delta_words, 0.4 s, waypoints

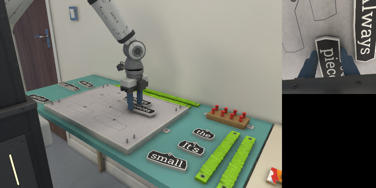R -25 342 757, 0 100 0, 66 0 75, 41. Base. Camera 1183, 0 36 93, 100 0 0

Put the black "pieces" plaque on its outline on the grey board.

R right 1 down 8 cw 1 open 15 B500500500
